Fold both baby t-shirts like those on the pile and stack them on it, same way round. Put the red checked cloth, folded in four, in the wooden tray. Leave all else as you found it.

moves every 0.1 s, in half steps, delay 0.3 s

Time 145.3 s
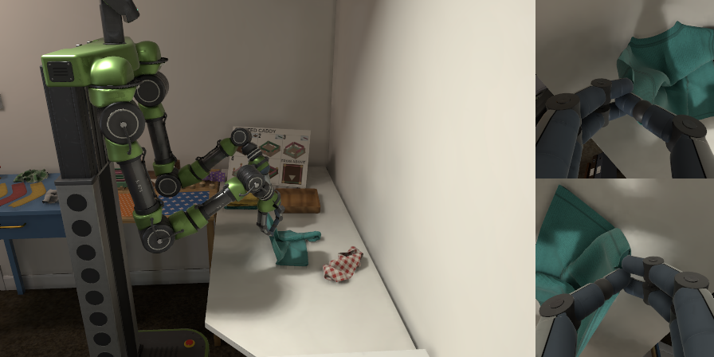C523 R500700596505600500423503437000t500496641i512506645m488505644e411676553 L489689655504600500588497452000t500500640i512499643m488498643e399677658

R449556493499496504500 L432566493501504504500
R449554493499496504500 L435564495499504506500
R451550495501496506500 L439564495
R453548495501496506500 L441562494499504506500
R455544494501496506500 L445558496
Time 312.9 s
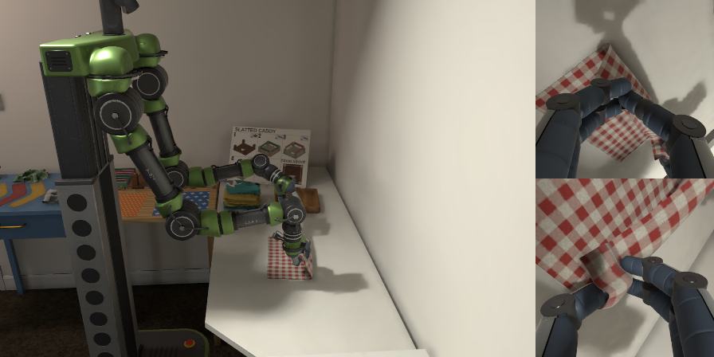C523 R529717583532577556538436566000t500497641i512505644m488505644e433664552 L524705644538588472571453448000t500503643i512497645m488493646e406670659

R465512497 L458526500495504495500
R467512499502502500500 L460526500495504497500
R467512499502502500500 L462526499497504496500
R469512498502502500500 L464528499497506496500
R469512496502502500500 L465528499497506496500
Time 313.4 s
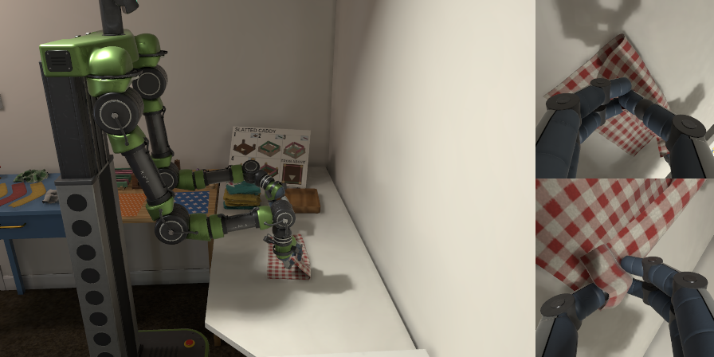C523 R522719583534576556539434565000t500497641i512505644m488505644e425667551 L515711644541586468568448447000t500503643i512497645m488493646e396671658

R471514498 L467528499497506496500
R473514498502502498500 L470526500497504496500
R475514497 L472524502497504496500
R477514497 L474526502
R480512499 L478526499498504498500
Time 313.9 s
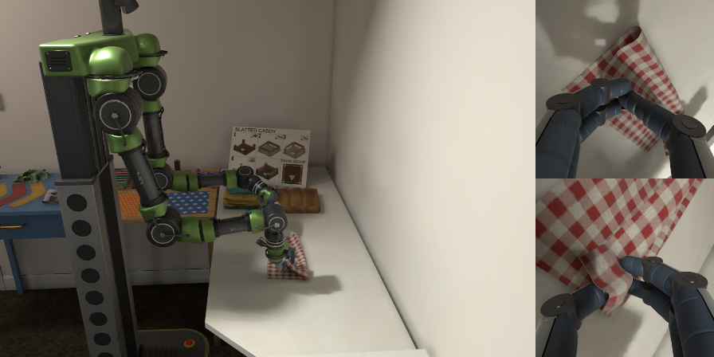C523 R517722582535575557539434564000t500496641i512505644m488504644e419668550 L509716643542584465564446446000t500503643i512497645m488493646e390671657

R482510499 L482524499
R484510498 L484524500498502498500
R486510498 L484522502498502498500
R488510500 L486522502
L490514501
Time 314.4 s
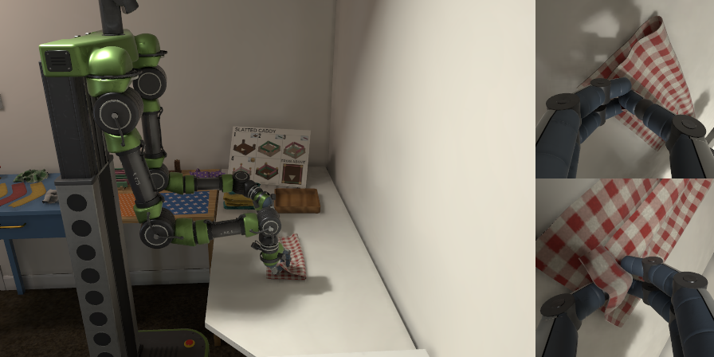C523 R513725582536574557539433563000t500496641i512505644m488504644e414669549 L504722643542583463562444445000t500503643i512497645m488493646e387671656

R494504499
hold
hold
L498500500
hold
